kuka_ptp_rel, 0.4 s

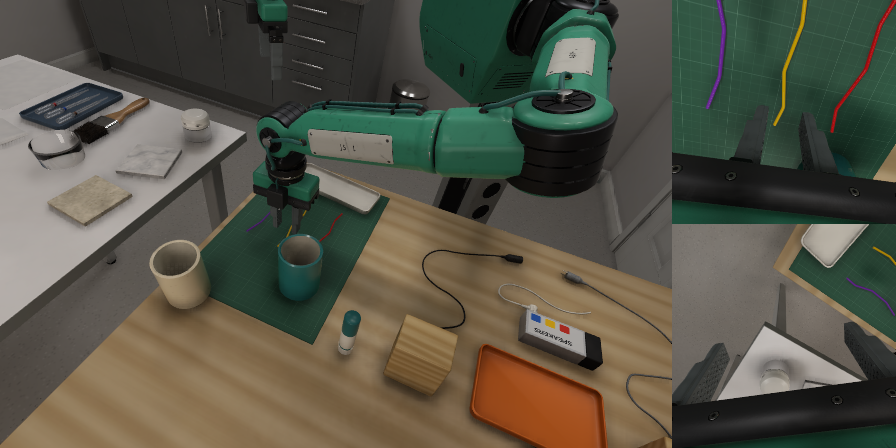R joints 94 17 -84 91 -86 98 -105, 578 2 1053, 0 0 -100, 0 100 0, 110. L joints 88 47 -105 95 87 -74 99, 609 277 848, -1 1 -100, -77 64 1, 30. Torso joints 622. Camera 732 781 1365, -30 -65 -70, -94 32 10

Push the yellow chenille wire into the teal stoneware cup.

R: PTP_REL {A1 -0.02, A2 0.02, A3 0.00, A4 -0.03, A5 0.00, A6 -0.01, A7 -0.05}
L: PTP_REL {A1 -0.46, A2 -0.40, A3 -0.01, A4 -0.71, A5 0.04, A6 0.14, A7 -0.09}
